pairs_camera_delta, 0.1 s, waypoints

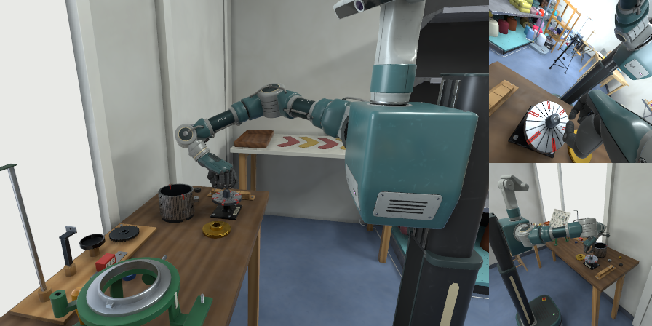R -67 94 973, 11 96 26, 95 -2 -32, 0, tips 18 37 106, 19 56 107, 7 44 69, -10 41 61, -21 40 56. Base. Camera 469, 0 -96 -29

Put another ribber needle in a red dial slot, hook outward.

position x=+0 y=-15 z=+1 rotation rx=+0.0 ry=-5.7 rz=-1.9 grip=+1 thumb thumb_x=+0 thumb_y=-1 thumb_z=+0 index index_x=+0 index_y=+0 index_z=+0 middle middle_x=+0 middle_y=+0 middle_z=+3 ring ring_x=+0 ring_y=+0 ring_z=+1 little little_x=+1 little_y=-1 little_z=+1 | base forward=-1 left=+0 turn_left=+0.0
